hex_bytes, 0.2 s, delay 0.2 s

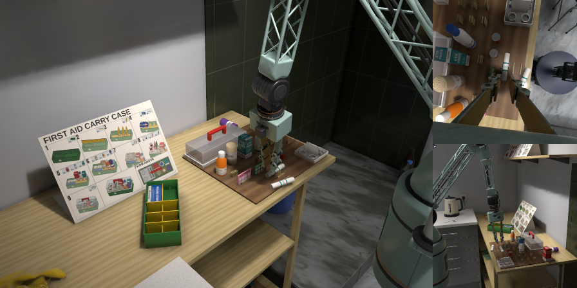R 195 767 1116, 9 98 20, 68 8 -72, 25. Camera 847, 0 52 85, 100 0 0

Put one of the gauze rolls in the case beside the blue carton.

8027FC80B800800801DB2
